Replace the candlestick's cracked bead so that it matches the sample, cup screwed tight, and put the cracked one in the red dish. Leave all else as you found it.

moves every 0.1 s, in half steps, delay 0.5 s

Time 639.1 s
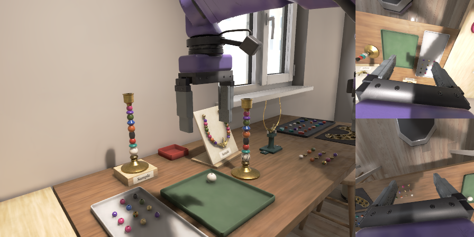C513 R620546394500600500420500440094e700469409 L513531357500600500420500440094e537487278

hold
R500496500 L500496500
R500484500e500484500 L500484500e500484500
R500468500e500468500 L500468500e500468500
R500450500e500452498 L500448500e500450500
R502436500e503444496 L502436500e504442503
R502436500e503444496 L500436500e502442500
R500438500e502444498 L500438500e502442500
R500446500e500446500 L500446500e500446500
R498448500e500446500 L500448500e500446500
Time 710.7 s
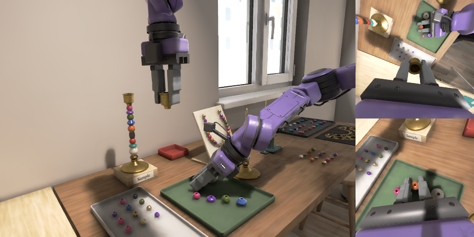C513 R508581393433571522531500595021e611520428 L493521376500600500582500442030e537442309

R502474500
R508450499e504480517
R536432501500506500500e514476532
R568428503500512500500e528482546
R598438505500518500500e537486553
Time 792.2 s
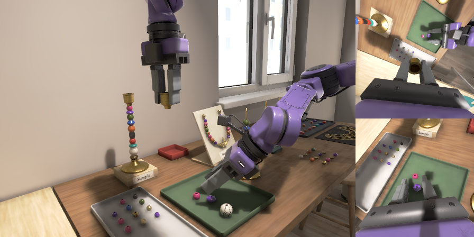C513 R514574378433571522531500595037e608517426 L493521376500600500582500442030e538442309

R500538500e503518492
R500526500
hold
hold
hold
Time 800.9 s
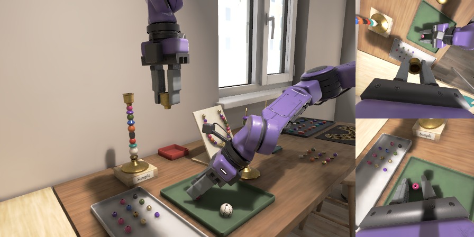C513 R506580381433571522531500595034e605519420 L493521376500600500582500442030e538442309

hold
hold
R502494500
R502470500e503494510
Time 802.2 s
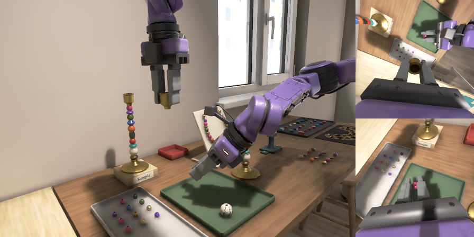C513 R508566383433571523533500594018e606514424 L493521376500600500582500442030e538442309

R582398569500524500500e546444552
R589416574502524498500e556448554
R594440581500524498500e569460559
R595468579500522498500e570474553
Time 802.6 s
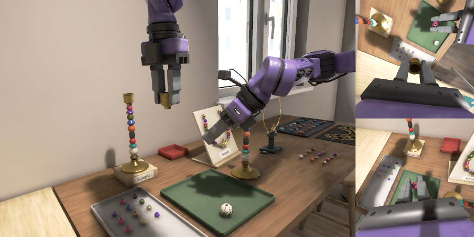C513 R518546392436571530543500590018e611506434 L493521376500600500582500442030e538442309

R582490567500516498500e566488547
R562502552e558496538
R542512534e541508526
R527518522e530512518
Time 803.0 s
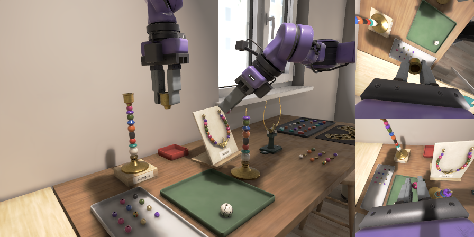C513 R532529403440571538554500584018e618497444 L493521376500600500582500442030e538443309

R515514510e517510510
Re506502503
hold
hold
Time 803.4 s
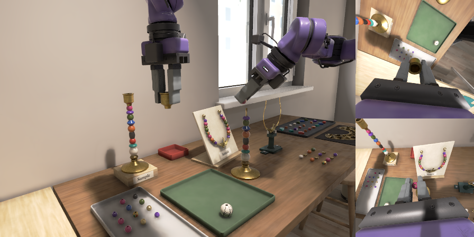C513 R544527414444571543561500579018e630494452 L493521376500600500582500442030e538442309

R500502502
R500504502
R500508502
R500514500
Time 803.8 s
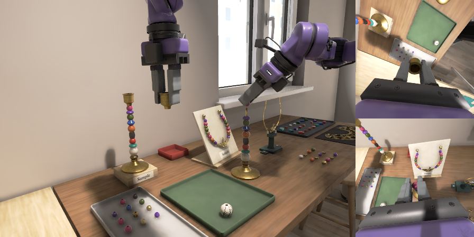C513 R547529416445571543561500579018e633495454 L493521376500600500582500442030e538442309

R500518500
R500522500
R500522500
R502522500
R502520500
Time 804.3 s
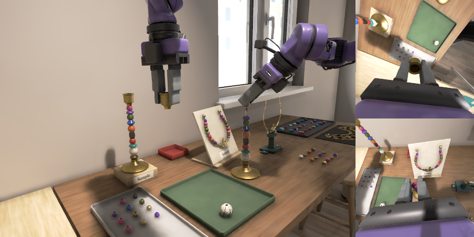C513 R547530416445571544561500579018e633495454 L493521376500600500582500442030e538442309

R500518500
R500514500
hold
hold
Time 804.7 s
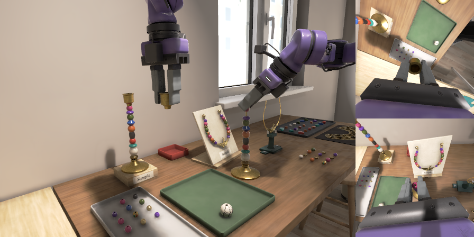C513 R547533416445571543561500579018e633497454 L493521376500600500582500442030e538442309

hold
hold
R500498500500500502540
R500498500500500502540e502510500
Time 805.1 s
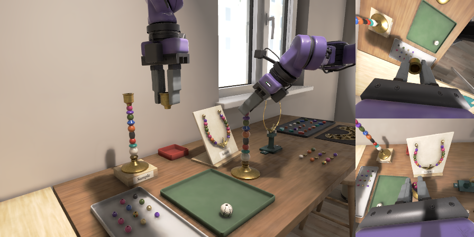C513 R547536416445571543561500579018e634498454 L493521376500600500582500442030e538442309

R500500500500500500525
hold
R506500497
R514500488
R527500477
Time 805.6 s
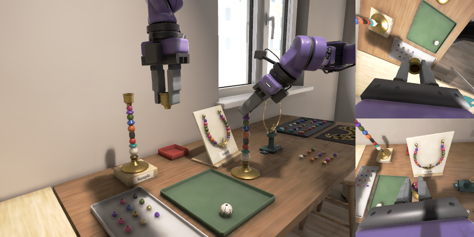C513 R547536416444571543561500579050e634498454 L493521376500600500582500442030e537442309

R540500469
R556510459501500504500e502498500
R565528450507500509500e494506497
R558560455509500511500e489530491 L513500508
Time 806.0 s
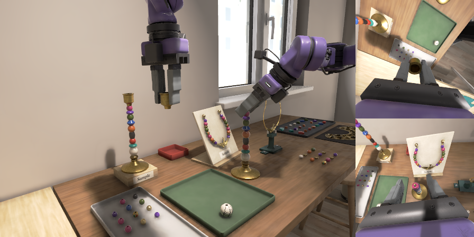C513 R547536416445571543561500579059e634499454 L493521376500600500582500442030e537442309

R536592470510500513500e487544490 L533502523
R511614491510500513500e491560489 L559502540
R497628504510500513500e492564487 L583506559
R482622518509500511500e492556485 L600506570
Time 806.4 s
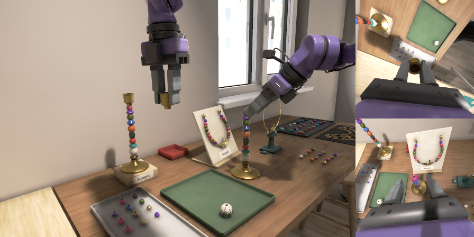C513 R554537410444570544561500579059e634498454 L493521376500600500582500442030e537442309

R462612531507500509500e492540487 L607508575
R444596543e489524489 L609508575
R435584550e487514488 L609508575
R444570543 L609510575
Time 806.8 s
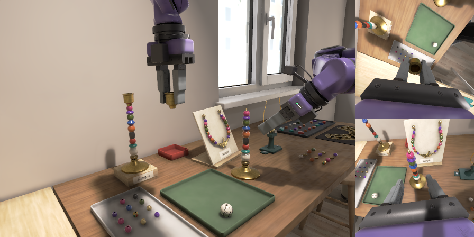C513 R560549406439564547561500579059e632504453 L497522378500600500582500442030e539441310

R464558528 L609508575
R484544514 L607508575e541504558
R496534503 L604508570
R500522500 L594508565
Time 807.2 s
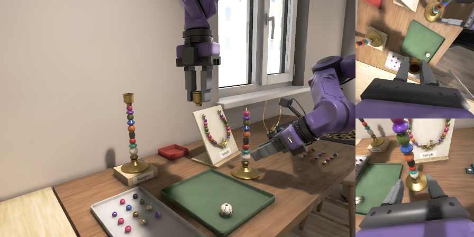C513 R555568410436558551562500579059e631512451 L514523390499600500582500442030e545439318

R502518500500500500500 L580510555
L559514542
L537522529
L518522518
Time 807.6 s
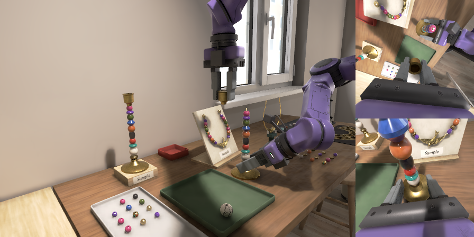C513 R547580415436558550562500579059e629514449 L534525405500600500582500442030e554439330

L507516509
hold
hold
hold
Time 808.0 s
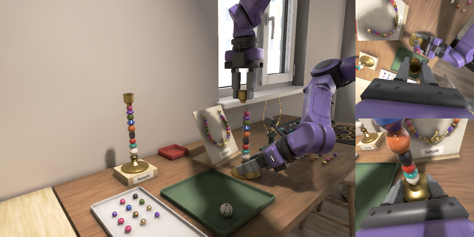C513 R547580415435556551562500579061e628514449 L547526412499600500581500442030e559440336

hold
hold
L496500503
L493502505
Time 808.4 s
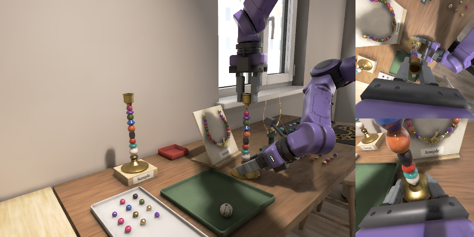C513 R547580415434555551562500579061e628514449 L550529414500600500582500442030e560441338

hold
hold
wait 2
L496502501
L496504501
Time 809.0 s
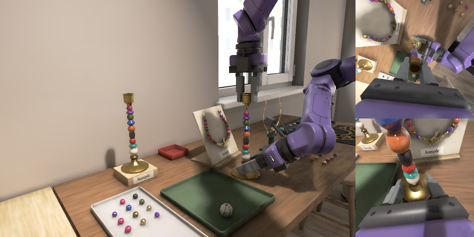C513 R547580415434555551562500579061e628514449 L549529415500600500582500442030e560441338

L496506499
L496508501
L496508501
L496508501
L498506502
hold
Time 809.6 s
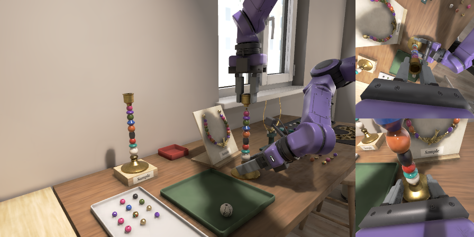C513 R547580415434555551562500579061e628514449 L549529414500600500582500442030e560441339

hold
hold
L497506504
L497510504500506500500
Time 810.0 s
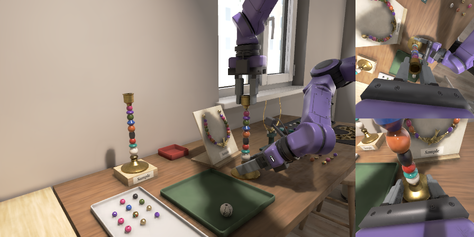C513 R547580415434555551562500579061e628514449 L549530414500600500582500442030e560441339

L498512502500546500500e470512496
L496508501500590500500e451518490
L496504501500626498500e436526484
L496504501500640500500
L496504501500644500500e435534486
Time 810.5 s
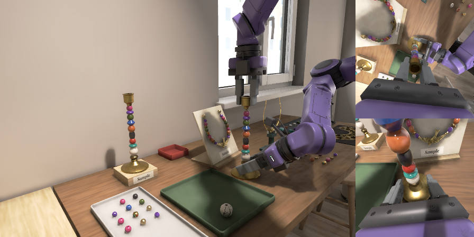C513 R547580415434555551562500579061e628514449 L549531414500600500581500442030e560441339

L496504501500644500500
L496504501498644500500
L496504501498644500500e443544491
L496504501498644500500
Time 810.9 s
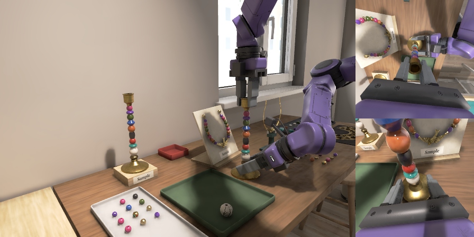C513 R547580415434555551562500579061e628514449 L549532414500600500535500406030e552445337

L496504501500642500500e446552493
L496504501500642500500
L496504501498644500500e456554496
L496504503498644500500
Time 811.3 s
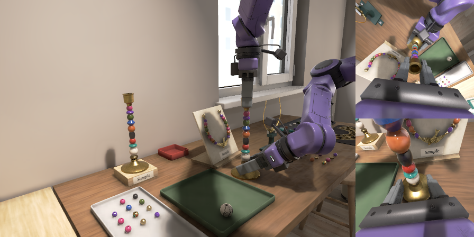C513 R547580415434555551562500579061e628514449 L549532414500600500455500411030e542451335

L496504503498644500500e464554499
L498504502500644500500
L498504502500644500500e470556500
L498504502500644500500
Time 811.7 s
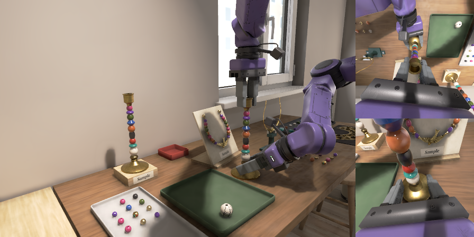C513 R547580415434555551562500579061e628514449 L549532414500600501407500462030e536457334

L498504502500644500500e477558505
L498504502500644500500
L498504502500644500500e481558504
L498504502500644498500
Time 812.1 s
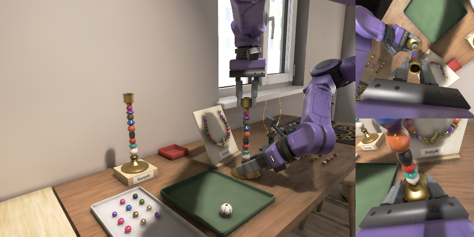C513 R547580415434555551562500579061e628514449 L549532414500600500410500543030e530465334

L498504502500644498500e487558506
L498504502498644498500
L498504502500644500500e493554507
L498504502500644500500
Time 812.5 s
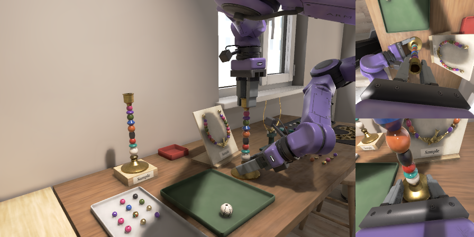C513 R547580415434555551562500579061e628514449 L549532414499600500480500598030e525476334

L498504502500644500500e497556508
L498504502500644500500
L498504502500644500500e502558512
L498504502500644500500
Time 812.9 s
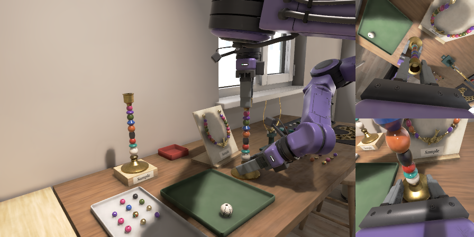C513 R547580415434555551562500579061e628514449 L549532414500600500558500581030e523484335

L498504502500644500500e508560513
L498504502500644500500
L498504502500636500500
L498504502500598500500
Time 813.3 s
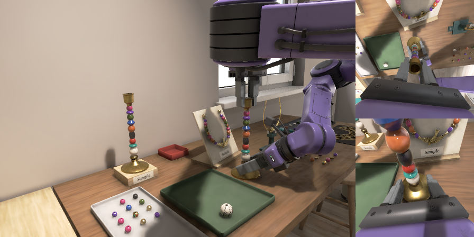C513 R547580415434555551562500579061e628515449 L549532414500600500597500522030e523491336

hold
hold
hold
hold
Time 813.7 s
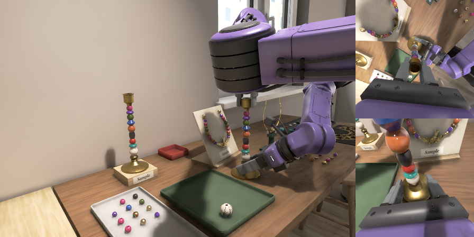C513 R547580415434555551562500579061e628514448 L549532414500600500583501444030e524500338

L498504502500500500514
hold
hold
hold
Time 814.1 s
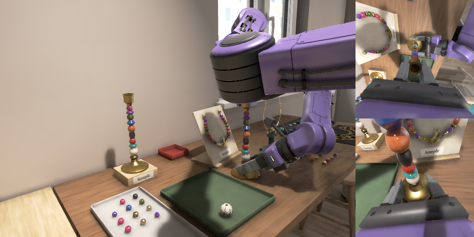C513 R547580415434555551562500579061e628514448 L549532414500600500560501420030e525504338

L498502502498492498500e502504502
L498502502498454498500
L497500504500410498500
L496500503500376500500e489452491
L496498503500362500500
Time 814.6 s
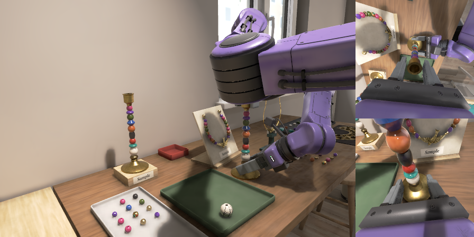C513 R547580415434555551562500579061e628514448 L549532414499600500560501420044e525504338

L498500502500358500500e493450489
L496500501500356500500
L498502502500356500500e497450490
L496500501500356500500
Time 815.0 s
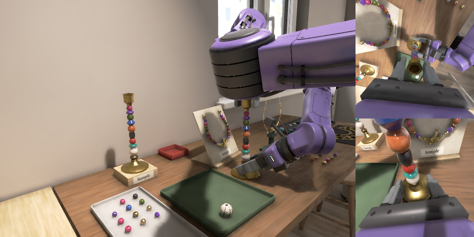C513 R547580415434555551562500579061e628514448 L549532414500600500581500441044e524502338

L498500502500356500500e503448494
L496500503500356500500
L497502504500356498500e506454497
L496502503500356498500
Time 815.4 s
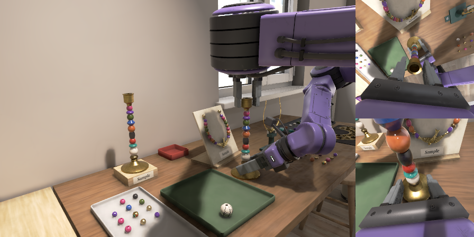C513 R547580415434555551562500579061e628515449 L549532414500600500596500528044e523491336

L498502502500356498500e511452495
L498502502500358500500
L498502502498358500500e517450496
L498500502498356500500
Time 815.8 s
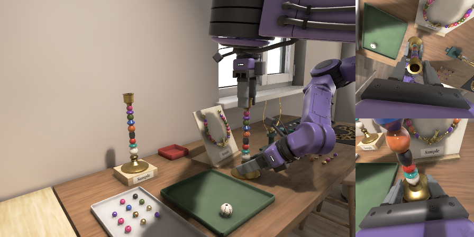C513 R547580415434555551562500579061e628514449 L549532414500600500553500585044e523484335

L496500503500356500500e520452499
L496500501500356500500
L496502501500358500500
L498502502500356498500e530450500
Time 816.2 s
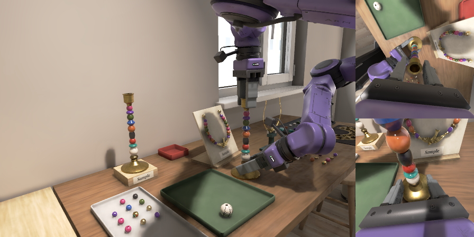C513 R547580415434555551562500579061e628514449 L549532414500600500464499593044e526474334

L497502504500356498500
L497500504500356498500e534456502
L496500501500358500500
L496500501500358500500e542454505
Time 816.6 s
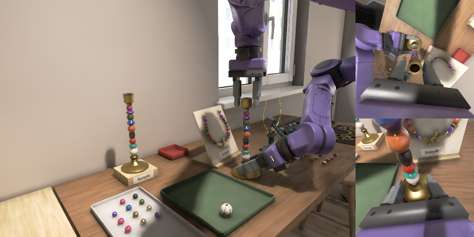C513 R547580415434555551562500579061e628514449 L549532414500600500411499546044e528467334

L498502502500356500500
L497502504500356498500e547458510
L497502504500356498500
L496502503500356498500e553464511
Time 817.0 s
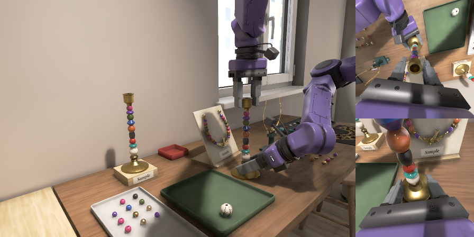C513 R547580415434555551562500579061e628515449 L549532414500600500406500466044e534459334

L496502501498356500500
L498500502498356500500e559470514
L498500502500358500500
L498502502500366500500
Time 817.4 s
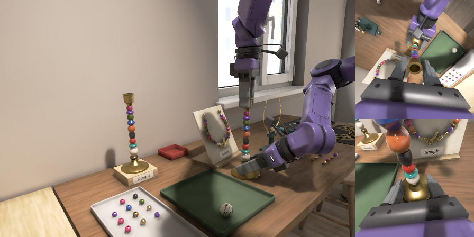C513 R547580415434555551562500579061e628514449 L549532414500600500461500408044e542451335

L498502502500404500500
L496502503500446500500
hold
hold
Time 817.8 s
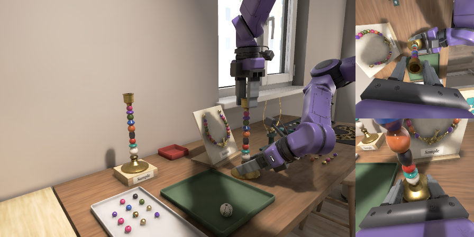C513 R547580415434555551562500579061e628514449 L549532414500600500550500414044e554444338

L498502502
hold
L498502502500502500460
L498502502500502500460
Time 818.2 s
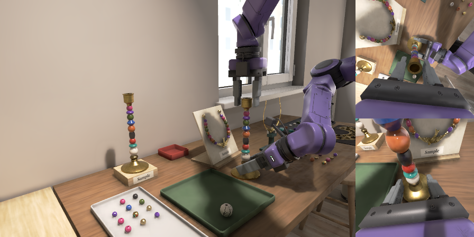C513 R547580415434555551562500579061e628514449 L549532414500600500582500443044e560442339

L496502503500500500470
hold
L496502503500524500500e482506496
L498502502500568500500
L498502502500610500500
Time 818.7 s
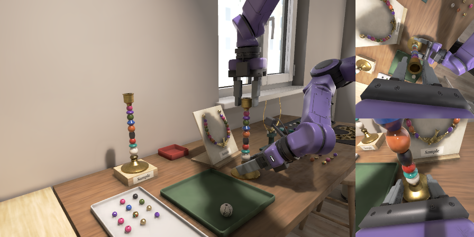C513 R547580415434555551562500579061e628514449 L549532414500600500582500442030e560442339

L496502501500634500500e438526484
L496502501500642500500
L496502501500644498500
L498502502500644498500e437540488
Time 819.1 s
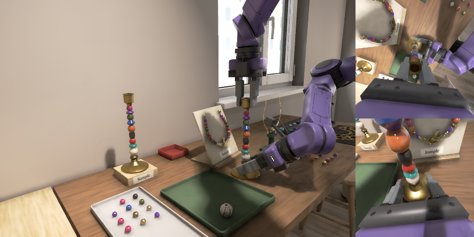C513 R547580415434555551562500579061e628514449 L549532414500600500578500438030e559442339

L498502502498644498500
L498502502498642498500e441548490
L498502502498642498500
L498502502498642500500
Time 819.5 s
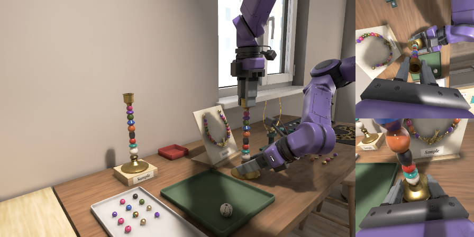C513 R547580415434555551562500579061e628514449 L549532414499600500505500400030e548447336

L498502502498644500500e456550496
L498504502500644500500
L498504502498644500500e460556499
L498504502498644500500
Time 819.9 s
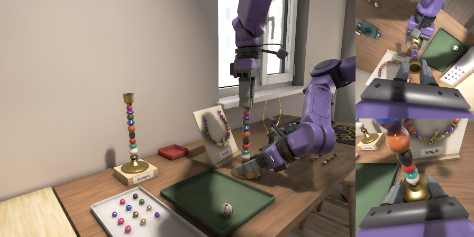C513 R547580415434555551562500579061e628514449 L549532414500600500438500422030e541452335

L498504502498644500500e470556500
L498504502500644500500
L498504502500644500500e476554501
L498504502500644500500
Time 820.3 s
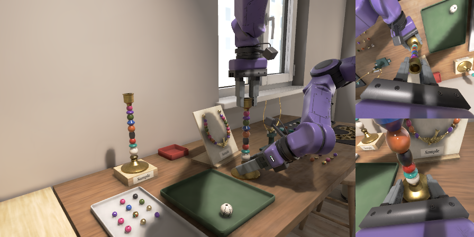C513 R547580415434555551562500579061e628514449 L549532414500600500400500503030e532462334

L498504502500644500500e481556506
L498504502500642500500
L498504502500642500500e485560506
L498504502500644500500
